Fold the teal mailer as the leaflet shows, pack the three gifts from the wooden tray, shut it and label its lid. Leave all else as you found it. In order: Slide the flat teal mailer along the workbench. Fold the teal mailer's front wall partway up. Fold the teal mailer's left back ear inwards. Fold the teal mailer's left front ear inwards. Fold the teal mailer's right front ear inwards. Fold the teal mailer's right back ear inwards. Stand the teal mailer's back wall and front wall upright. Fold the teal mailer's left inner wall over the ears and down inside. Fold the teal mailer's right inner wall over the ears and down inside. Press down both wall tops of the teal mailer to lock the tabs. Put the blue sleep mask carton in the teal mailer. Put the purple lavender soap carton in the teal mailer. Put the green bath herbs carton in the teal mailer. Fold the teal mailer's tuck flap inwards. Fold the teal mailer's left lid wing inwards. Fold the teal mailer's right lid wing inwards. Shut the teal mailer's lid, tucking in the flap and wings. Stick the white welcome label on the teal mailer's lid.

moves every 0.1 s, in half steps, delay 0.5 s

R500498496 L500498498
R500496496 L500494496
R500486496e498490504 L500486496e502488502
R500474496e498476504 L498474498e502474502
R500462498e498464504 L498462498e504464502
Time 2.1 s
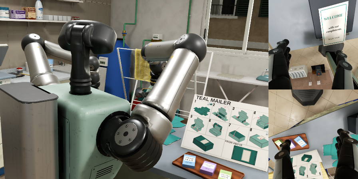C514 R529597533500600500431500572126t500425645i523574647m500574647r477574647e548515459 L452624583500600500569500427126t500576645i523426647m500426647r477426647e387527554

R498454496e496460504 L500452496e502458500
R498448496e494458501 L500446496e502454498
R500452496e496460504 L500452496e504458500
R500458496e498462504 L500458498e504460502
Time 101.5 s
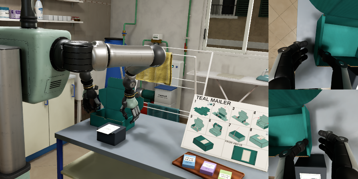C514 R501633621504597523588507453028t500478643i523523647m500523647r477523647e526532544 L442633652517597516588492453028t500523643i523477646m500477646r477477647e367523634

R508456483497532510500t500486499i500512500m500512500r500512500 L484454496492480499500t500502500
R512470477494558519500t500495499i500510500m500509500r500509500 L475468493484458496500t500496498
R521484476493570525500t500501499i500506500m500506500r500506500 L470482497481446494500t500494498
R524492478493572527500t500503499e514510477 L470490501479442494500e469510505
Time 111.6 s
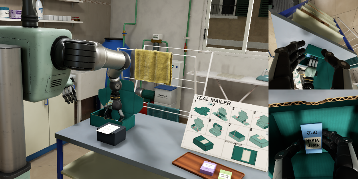C514 R477648642500600500412500548052t500464645i523533647m500533647r477534647e487543575 L411618651537592490514505599045t500532645i523469646m500470646r477470647e317530630

R582454442i500505500e577462452
R604480429e585474439
R613488421
R615490420
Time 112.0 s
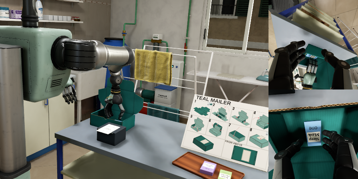C514 R478633641500600501412500547057t500461645i523536647m500536647r477536647e496532572 L411618651537592490514505599045t500532645i523469646m500470646r477470647e317530630

R613494417498498500500
R602496410498482500500
R593498401500464500500e555486415
R586500394500452500500e550478409
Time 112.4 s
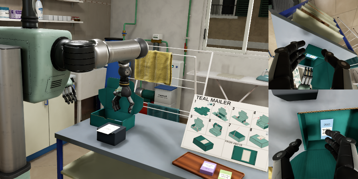C514 R496623628500600501412500547067t500457645i523542647m500542647r477542647e515525558 L411618651537592490514505599045t500532645i523469646m500470646r477470647e317531630

R582502388500444500500
R580502388500442500500
R580502388498442500500
R580504390498442500500
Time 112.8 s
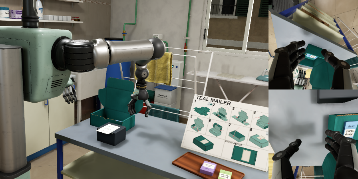C514 R520622610500600500408500539068t500456645i523542647m500542647r477542647e529522539 L411618651537592490514505599045t500532645i523469646m500470646r477470647e317531630

R578504394500442500500
R580502392500442500500e512516407
R580502388500442500500
R580502388500442500500 L498498498
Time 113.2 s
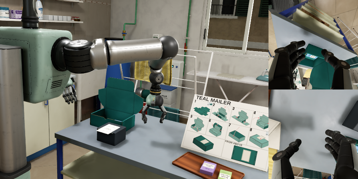C514 R538623586500600501400500498068t500456645i523542647m500542647r477542647e538520515 L411618651537592490514505599045t500532645i523469646m500470646r477470647e317531630

R580502392500440498500
R580502390498440498500
R580504392498442498500
R582514404500454500500e495522469
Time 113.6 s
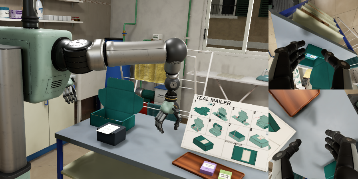C514 R556624562500600500410500456068t500456645i523542647m500542647r477542647e541522493 L411618651537592490514505599045t500532645i523469646m500470646r477470647e317531630

R585526416500466500500e500520496 Le506506501
R573532439498480498500e506518519
R554530463
R526518483
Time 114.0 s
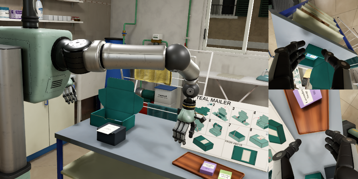C514 R574625538500600500437500422068t500456645i523542647m500542647r477542647e539526477 L411618651537592490514505599045t500532645i523469646m500470646r477470647e317531630

R506502497
hold
hold
hold
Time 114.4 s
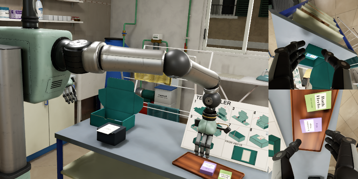C514 R591631522500600500455500411068t500456645i523542647m500542647r477542647e540530479 L412618651537592490514505599045t500532645i523469646m500470646r477470647e317531630

hold
R498504502t500497500i500503500m500503500r500503500
R498512502t500493500i500507500m500507500r500507500
R498520504t500490500i500510500m500510500r500510500
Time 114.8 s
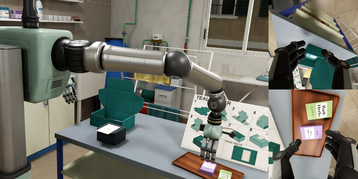C514 R594633521500600500455500411068t500456645i523542647m500542647r477542647e540530479 L411618651537592490514505599045t500532645i523469646m500470646r477470647e317531630

R500526504t500488500i500512500m500512500r500512500
R500528504t500489500i500511500m500511500r500510500e504520521
R500528504i500507500r500507500
R500524504
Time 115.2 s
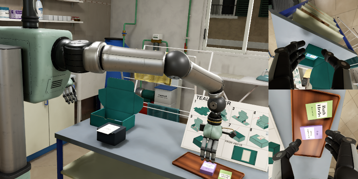C514 R594634521500600500455500411070t500455645i523543647m500543647r477543647e540531480 L412618651537592490514505599045t500532645i523469646m500470646r477470647e317531630

R500520502
R498516500
R496514500
R496512500
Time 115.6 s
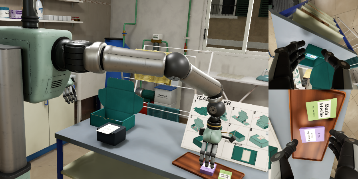C514 R594640522500600500455500411095t500444645i523556647m500556647r477555647e540534484 L411618651537592490514505599045t500532645i523469646m500470646r477470647e317532630

R498512498
R498508498
R496506498
R496502500
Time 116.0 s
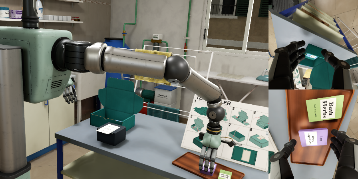C514 R595645523500600500455500411099t500441645i523557647m500558647r477558647e541536486 L411618651537592490514505599045t500532645i523469646m500470646r477470647e317532630

hold
hold
hold
hold
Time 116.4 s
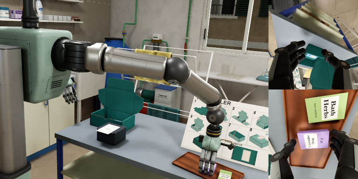C514 R595648523500600500455500411099t500441645i523557647m500558647r477558647e541537487 L411618651537592490514505599045t500532645i523469646m500470646r477470647e317532630

hold
R498496498
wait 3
Rt500506500i500497500m500498500r500497500
Rt500508500i500496500m500496500r500496500
Rt500507500r500496500
